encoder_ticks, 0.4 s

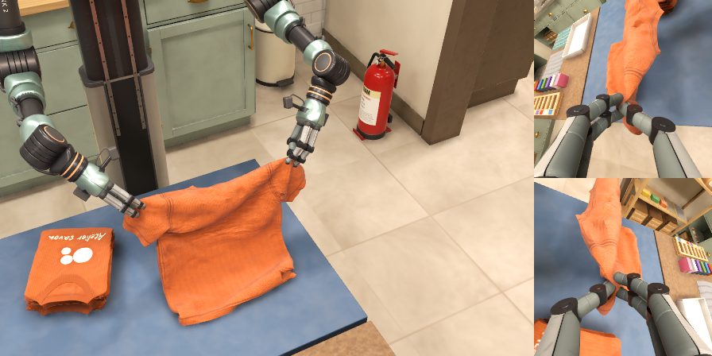R joints 2 5 93 45 -71 -15, 519 -121 208, 38 62 -69, 88 0 48, 0, tips 0 -18 143, 12 -5 144, -12 -4 144. L joints 2 26 86 69 -68 -21, 515 260 208, 37 -61 -70, -88 0 -47, 0, tips 0 2 145, 12 -8 147, -12 -5 146. Torso joints 943. Base. Camera 1463 -272 1162, -65 32 -68, 43 90 1
2071,2103,3102,2565,1237,1875,0,0,-18,143,12,-5,144,-12,-4,144,2073,2348,3026,2830,1274,1811,0,0,2,145,12,-8,147,-12,-5,146,943,0,0,2048

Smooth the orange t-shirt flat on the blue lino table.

1984,2102,3130,2573,1291,1836,0,0,4,132,12,-20,134,-12,-20,134,1984,2357,3052,2856,1337,1767,0,0,-26,126,12,16,134,-12,16,134,943,0,0,2048
